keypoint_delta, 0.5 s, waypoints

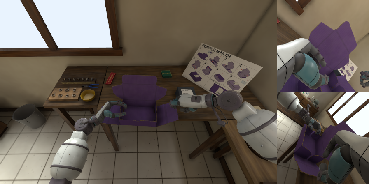R 221 579 386, -21 93 30, -92 -29 26, 8, tips 24 38 133, 26 79 135, 8 54 93. L -92 642 418, 100 6 -4, -5 17 -99, 27, tips 21 -34 153, 30 -82 154, 6 -82 154. Base. Head 0 49. Camera 728, 0 75 66, 100 0 0

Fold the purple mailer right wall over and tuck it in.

R535488491486504476481499484t500499500i500500500m500500500 L500508500501497495501496504t494503500i500500501m498500500 B500500500
